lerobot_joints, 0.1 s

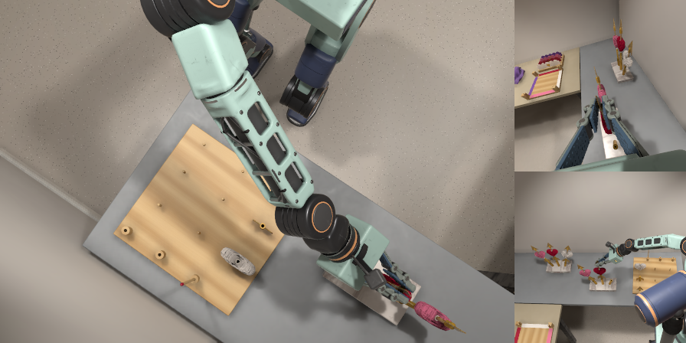R joints 3 48 54 100 15 19 106, 433 508 1059, -2 76 -65, 100 3 1, 11. Torso joints 410. Base. Camera 516 261 2158, -10 -6 -99, -57 82 0
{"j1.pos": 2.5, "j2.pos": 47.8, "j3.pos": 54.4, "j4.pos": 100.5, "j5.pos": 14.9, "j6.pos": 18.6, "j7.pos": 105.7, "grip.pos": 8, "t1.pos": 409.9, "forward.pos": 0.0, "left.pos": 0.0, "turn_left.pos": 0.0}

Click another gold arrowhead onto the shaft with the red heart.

{"j1.pos": 2.4, "j2.pos": 48.2, "j3.pos": 54.3, "j4.pos": 100.5, "j5.pos": 14.9, "j6.pos": 18.2, "j7.pos": 105.5, "grip.pos": 0, "t1.pos": 409.9, "forward.pos": 0.0, "left.pos": 0.0, "turn_left.pos": 0.0}
